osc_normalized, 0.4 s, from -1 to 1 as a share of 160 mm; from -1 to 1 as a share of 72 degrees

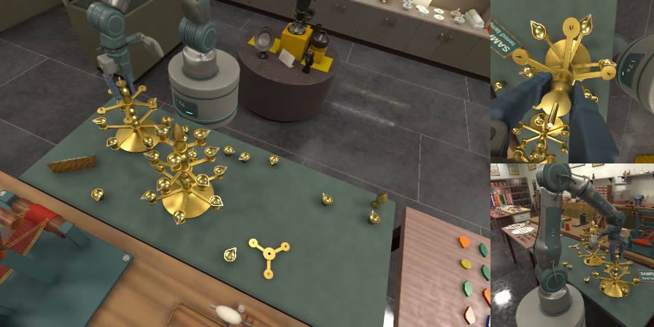R 421 -7 227, 1 0 -100, -98 22 -1, 35. Base. Camera 874 710 878, -53 -26 -81, -54 84 9

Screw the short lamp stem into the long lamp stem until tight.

[0.011, 0.034, 0.000, 0.002, 0.000, -0.234, 0.45, 0.000, 0.000, 0.000]
